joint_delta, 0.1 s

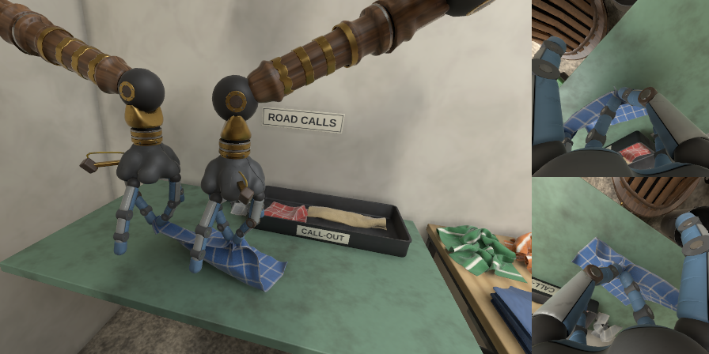R joints 20 92 -124 128 68 -62 36, 416 -19 158, 0 0 -100, 23 97 0, 0, tips 0 -9 180, 117 0 176, 0 10 181, -116 0 177. L joints 49 86 -124 136 61 -70 7, 415 173 159, 0 0 -100, -6 100 0, 0, tips 0 9 179, 116 0 177, 0 -11 179, -116 0 177. Torso joints 478. Base. Camera -42 -196 485, 90 22 -36, 26 -96 6

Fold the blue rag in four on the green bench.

R511522529518532488517501t500513493i498500501m500481489r500500500 L507521535519537488510499t500488493i500500500m501517490r500500500 B500500500
